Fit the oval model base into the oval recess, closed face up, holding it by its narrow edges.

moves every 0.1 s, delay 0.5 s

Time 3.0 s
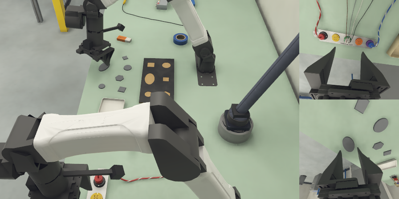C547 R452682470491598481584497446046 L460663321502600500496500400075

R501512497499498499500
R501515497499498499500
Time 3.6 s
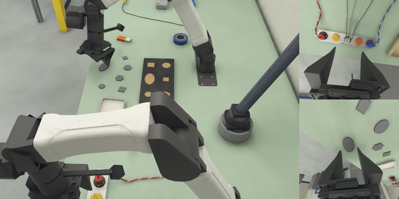C547 R452682470491598481586498448046 L460663321502600500496500400075

hold
hold
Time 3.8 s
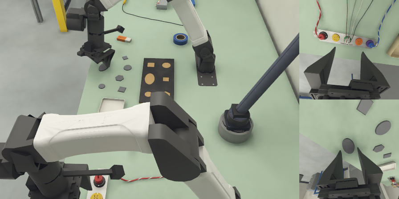C547 R452685469491598480586497450046 L460663321502600500496500400075

hold
hold
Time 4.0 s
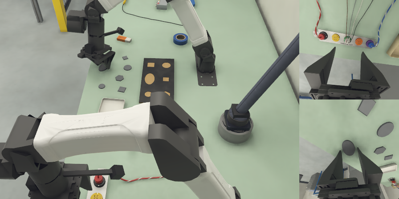C547 R452686470491598480586498450046 L460663321502600500496500400075

R502508499499499499497
hold
R501508498500499499497
hold
R501508500499500499497
hold
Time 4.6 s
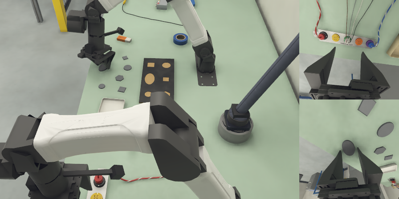C547 R452686469491598480586498450046 L460663321502600500496500400075

R502508498500499499497
hold
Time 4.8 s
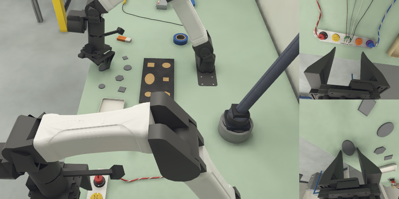C547 R452686470491598480586498450043 L460663321502600500496500400075

R502508500499500499497
hold
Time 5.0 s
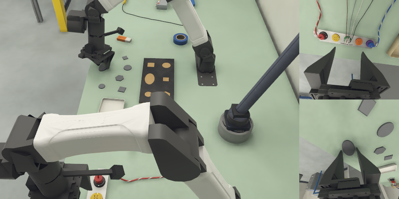C547 R452686469491598480587498450041 L460663321502600500496500400075

R501509498500499499500
hold
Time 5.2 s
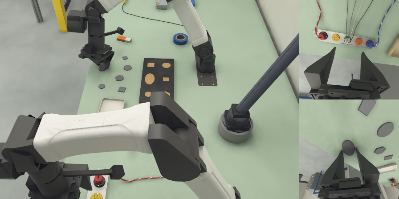C547 R452686470491598480586498450038 L460663321502600500496500400075

hold
R504492499501496500500
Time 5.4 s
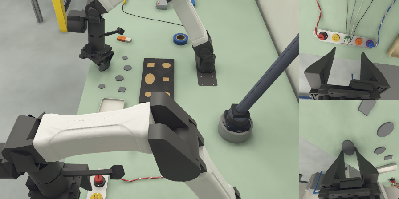C547 R452686469491598480587498450035 L460663321502600500496500400075

R508477497502493500500
R523468492502490499500
R533470487502489499500
R526480490
R513491496
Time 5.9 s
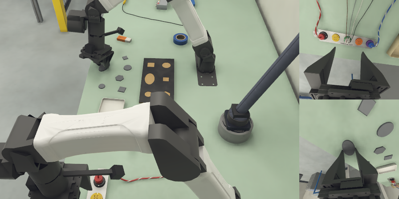C547 R452686469491598480587498450034 L460663321502600500496500400075

R503498500
hold
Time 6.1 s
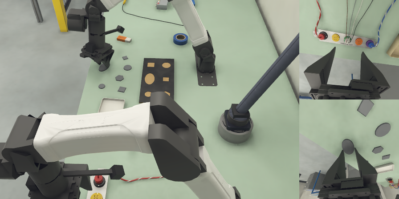C547 R453683469492598481589498453032 L460663321502600500496500400075

hold
R490504505501504500514
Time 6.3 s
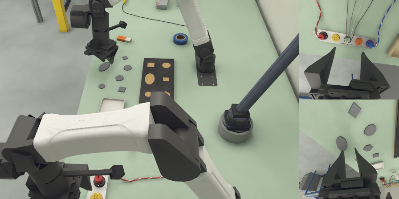C547 R459678466495598481592497460032 L460663321502600500496500400075

R481508509502507499500
R474513510502509499500
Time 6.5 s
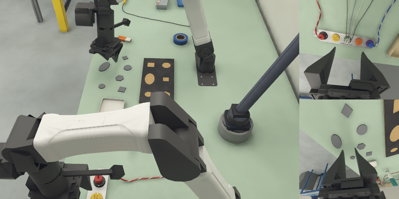C547 R462675465494598482592498462032 L460663321502600500496500400075

R475515510502509500500
R484515507501507500500
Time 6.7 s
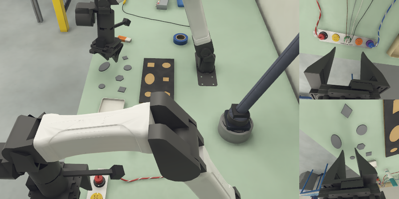C547 R462675465494598481592498462032 L460663321502600500496500400075

R493513504501505499500
R498508502
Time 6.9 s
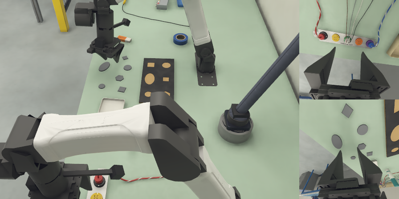C547 R460676466494598482591498459046 L460663321502600500496500400075

hold
hold
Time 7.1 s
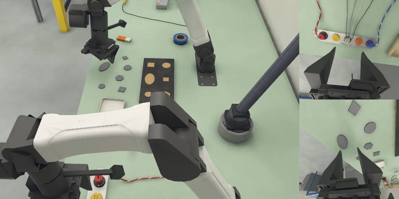C547 R456678468494598484589498454046 L460663321502600500496500400075

hold
hold
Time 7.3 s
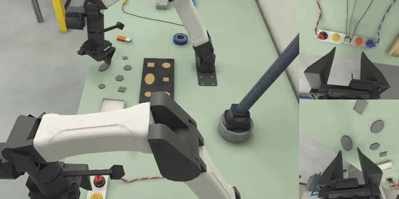C547 R453681469493599484587498451046 L460663321502600500496500400075

R496506502
R495511502500500501500
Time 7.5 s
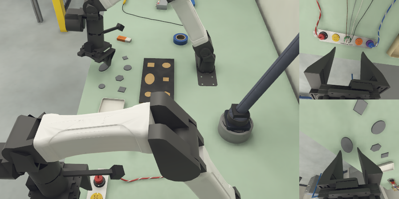C547 R453682469494599485586498450046 L460663321502600500496500400075

R495513502
R497513501
R499511501
R500509501
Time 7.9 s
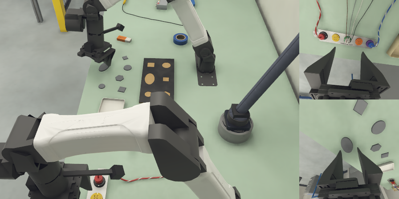C547 R453682469494599485586498450046 L460663321502600500496500400075

hold
hold
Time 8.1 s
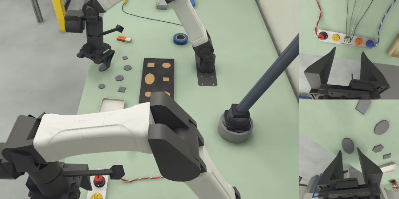C547 R452684469493599485586498450046 L460663321502600500496500400075

hold
R501507501
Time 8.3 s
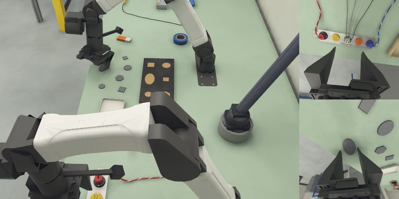C547 R451686469492599485586499450046 L460663321502600500496500400075

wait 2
R501508501500500500497
hold
R501508501500500499497
hold
R500507501501500499497
hold
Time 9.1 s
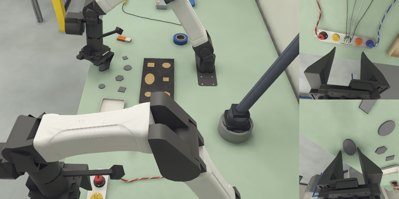C547 R451686469492599485586499450046 L460663321502600500496500400075

R499508502500500500497
hold
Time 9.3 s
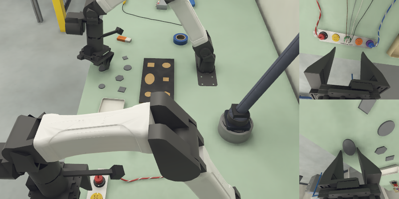C547 R451686469492598485586499450043 L460663321502600500496500400075

R499508500500500499497
hold
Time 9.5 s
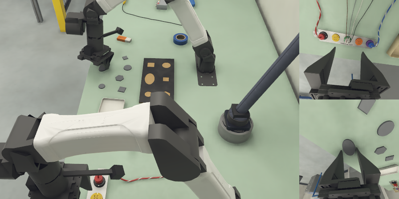C547 R452686469492598484586499450040 L460663321502600500496500400075

hold
hold
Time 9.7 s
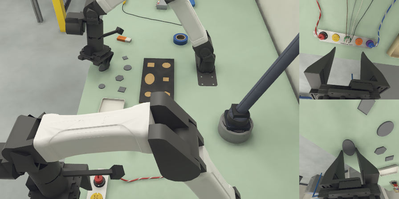C547 R452686469492599485586499450037 L460663321502600500496500400075

R500490498501496501500
R504474495502493501500
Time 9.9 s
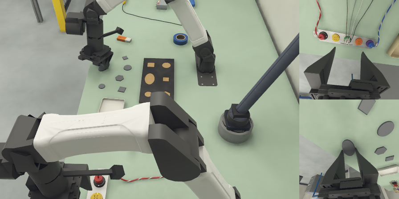C547 R452686469492599485586499450035 L460663321502600500496500400075

R519465491502491501500
R533465486503490501500
R543473482503489501500
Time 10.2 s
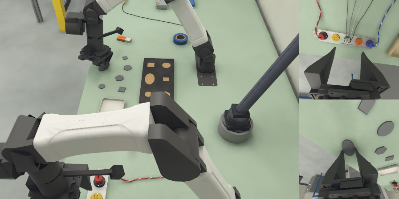C547 R452686469492599485586499450034 L460663321502600500496500400075

R548484481503489501500
R551495481503489500500
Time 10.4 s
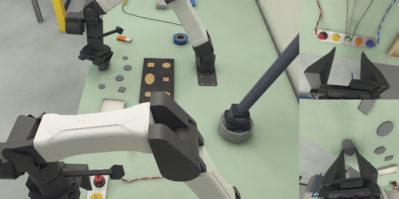C547 R452685469493599485588499452034 L460663321502600500496500400075

R554502481503490499500
R554506481503490499500
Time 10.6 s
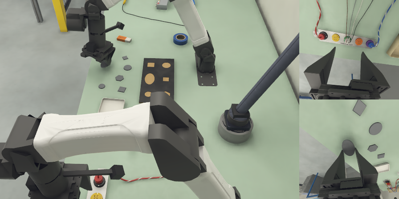C547 R456679467494599486590499457034 L460663321502600500496500400075

R551509482503490499500
R543511485503490499500
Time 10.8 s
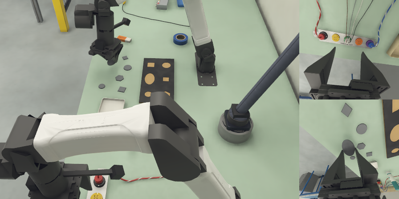C547 R464674463494599488593501464034 L460663321502600500496500400075

R534513488503490499500
R522511493502492500500
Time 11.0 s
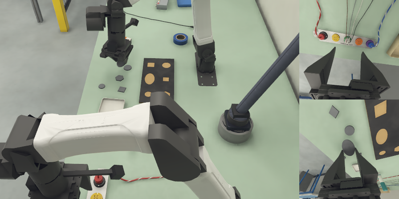C547 R471673460494599489595502468034 L460663321502600500496500400075

R513507497502494500500
R506503499501496500500
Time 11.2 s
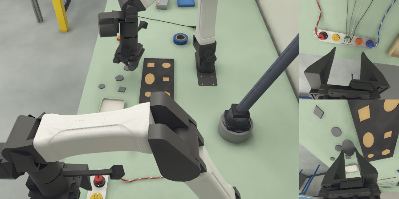C547 R483674456496599490597501476034 L460663321502600500496500400075

hold
hold
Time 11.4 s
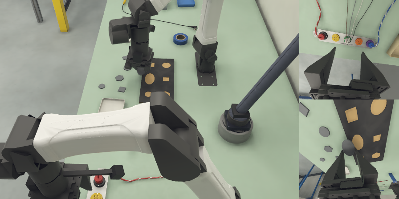C547 R491677453498600492599501483034 L460663321502600500496500400075

R500500500
hold
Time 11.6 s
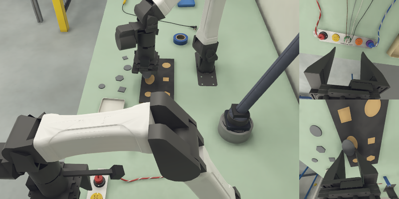C547 R495679451499600493599500488034 L460663321502600500496500400075

hold
hold
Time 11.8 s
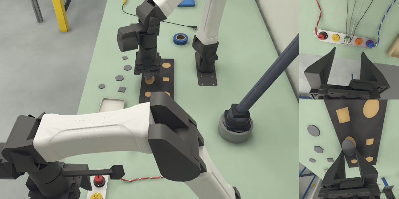C547 R496679451499600493600500490034 L460663321502600500496500400075

R502506501501500500500
R504511501501501499500
R504513501502501498500
R503512500
R501509499
R502507499
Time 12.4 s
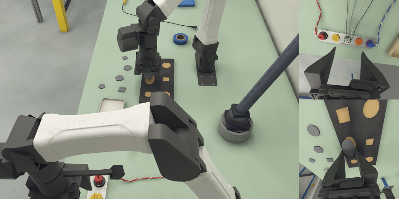C547 R496679451499600494600500490034 L460663321502600500496500400075

hold
hold
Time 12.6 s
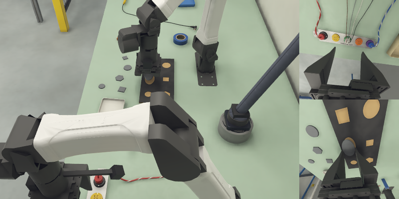C547 R496680451499600494600500490034 L460663321502600500496500400075

hold
hold
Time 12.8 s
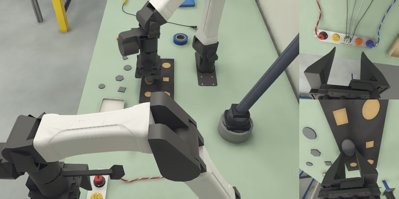C547 R497683451501600495599499489034 L460663321502600500496500400075

hold
hold
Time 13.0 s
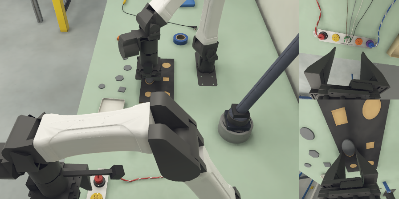C547 R497684451501600495599499489034 L460663321502600500496500400075

hold
R500501500501501500500
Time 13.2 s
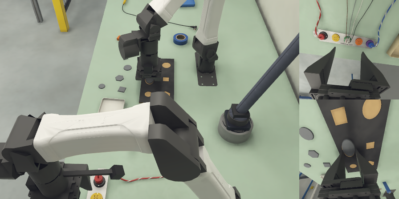C547 R497684451501600495599499490034 L460663321502600500496500400075

R499501498501501501500
R497501496
R496501495499500501497
R495501495499500501500
R496501496499500501497
hold
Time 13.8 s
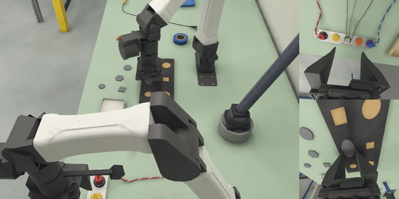C547 R497684451501600495599499489033 L460663321502600500496500400075

R498501497499500501497
hold
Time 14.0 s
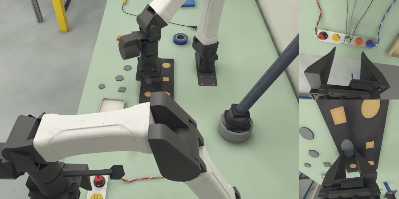C547 R497684451500600496599499489032 L460663321502600500496500400075

R498501498499500500497
R499501499500500500500
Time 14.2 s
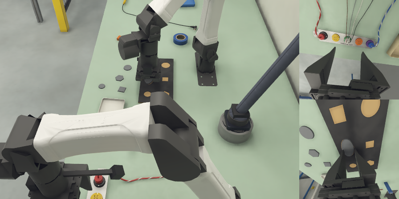C547 R496684450500600496599500488027 L460663321502600500496500400075

R499501498500499500497
hold
